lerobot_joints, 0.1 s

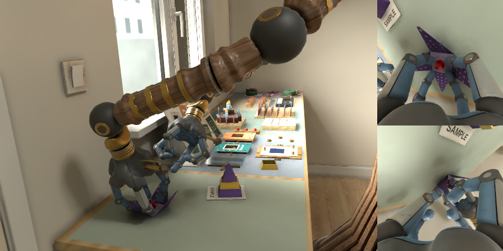R joints 8 46 -86 68 61 -32 -19, 664 298 76, 19 69 -69, 19 67 72, 15, tips 0 0 179, 34 0 132, 0 34 132, -34 0 132. L joints 50 55 -85 46 82 -78 -68, 703 433 27, -11 -36 -92, -48 84 -27, 42, tips 0 31 178, 31 0 179, 0 -31 179, -31 0 179. Torso joints 485. Base. Camera 355 1177 444, 27 -93 -25, -96 -26 -7
{"right_j1.pos": 7.7, "right_j2.pos": 45.8, "right_j3.pos": -86.4, "right_j4.pos": 68.2, "right_j5.pos": 61.1, "right_j6.pos": -32.4, "right_j7.pos": -19.3, "right_grip.pos": 8, "right_thumb_x.pos": 0.0, "right_thumb_y.pos": -0.5, "right_thumb_z.pos": 179.1, "right_index_x.pos": 34.2, "right_index_y.pos": 0.1, "right_index_z.pos": 132.2, "right_middle_x.pos": 0.2, "right_middle_y.pos": 34.2, "right_middle_z.pos": 132.0, "right_ring_x.pos": -34.5, "right_ring_y.pos": 0.1, "right_ring_z.pos": 131.9, "left_j1.pos": 50.0, "left_j2.pos": 55.3, "left_j3.pos": -84.7, "left_j4.pos": 46.4, "left_j5.pos": 82.1, "left_j6.pos": -78.0, "left_j7.pos": -68.4, "left_grip.pos": 21, "left_thumb_x.pos": 0.0, "left_thumb_y.pos": 30.6, "left_thumb_z.pos": 178.5, "left_index_x.pos": 30.7, "left_index_y.pos": 0.1, "left_index_z.pos": 178.9, "left_middle_x.pos": 0.4, "left_middle_y.pos": -30.6, "left_middle_z.pos": 178.6, "left_ring_x.pos": -31.1, "left_ring_y.pos": 0.4, "left_ring_z.pos": 178.9, "t1.pos": 484.5, "forward.pos": 0.0, "left.pos": 0.0, "turn_left.pos": 0.0}

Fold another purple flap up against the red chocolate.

{"right_j1.pos": 8.9, "right_j2.pos": 45.8, "right_j3.pos": -87.1, "right_j4.pos": 69.6, "right_j5.pos": 59.5, "right_j6.pos": -34.6, "right_j7.pos": -17.8, "right_grip.pos": 8, "right_thumb_x.pos": 0.0, "right_thumb_y.pos": -0.3, "right_thumb_z.pos": 179.0, "right_index_x.pos": 34.4, "right_index_y.pos": 0.3, "right_index_z.pos": 132.4, "right_middle_x.pos": 0.2, "right_middle_y.pos": 34.7, "right_middle_z.pos": 131.5, "right_ring_x.pos": -34.6, "right_ring_y.pos": 0.1, "right_ring_z.pos": 131.8, "left_j1.pos": 49.9, "left_j2.pos": 54.9, "left_j3.pos": -84.6, "left_j4.pos": 45.8, "left_j5.pos": 82.3, "left_j6.pos": -77.6, "left_j7.pos": -69.1, "left_grip.pos": 25, "left_thumb_x.pos": 0.0, "left_thumb_y.pos": 38.3, "left_thumb_z.pos": 181.5, "left_index_x.pos": 31.2, "left_index_y.pos": 0.1, "left_index_z.pos": 178.7, "left_middle_x.pos": 0.3, "left_middle_y.pos": -30.5, "left_middle_z.pos": 178.6, "left_ring_x.pos": -31.9, "left_ring_y.pos": -0.4, "left_ring_z.pos": 179.7, "t1.pos": 484.1, "forward.pos": 0.1, "left.pos": -0.1, "turn_left.pos": 0.0}
